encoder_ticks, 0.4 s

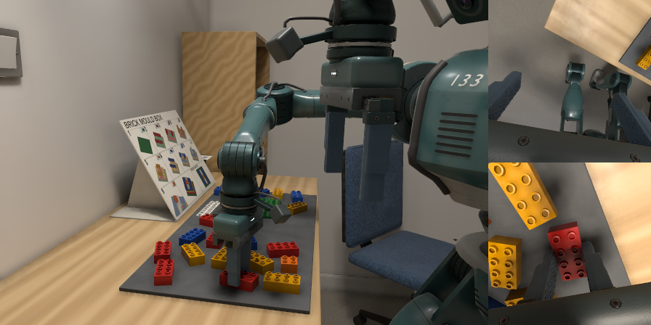R joints 89 14 -105 88 -90 76 -77, 452 -16 31, -1 -1 -100, 48 88 -2, 30. L joints 126 58 -101 121 117 -98 63, 350 226 272, 0 0 -100, 0 -100 0, 110. Torso joints 332. Base. Camera 499 632 368, -8 -98 -20, -100 8 2
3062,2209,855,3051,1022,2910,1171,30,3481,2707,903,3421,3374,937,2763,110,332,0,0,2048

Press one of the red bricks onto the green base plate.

3117,2295,879,3145,1053,2949,1266,0,3481,2706,903,3421,3374,937,2764,110,332,0,0,2048
